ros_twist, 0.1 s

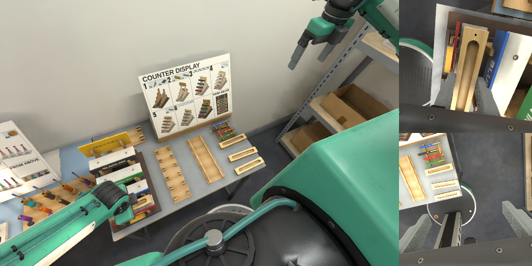R 437 -244 1255, 0 0 -100, 0 -100 0, 110. L 328 419 881, 10 0 -99, 99 5 10, 31. Base. Camera 120 272 1580, 49 -25 -83, -39 -92 5

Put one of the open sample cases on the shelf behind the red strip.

right_twist: {linear: {x: 0.000, y: 0.000, z: 0.000}, angular: {x: 0.00, y: 0.00, z: 0.00}}
right_gripper: {position: 0.110}
left_twist: {linear: {x: 0.001, y: 0.005, z: -0.039}, angular: {x: 0.00, y: 0.00, z: 0.00}}
left_gripper: {position: 0.028}
cmd_vel: {linear: {x: 0.000, y: 0.000}, angular: {z: 0.00}}
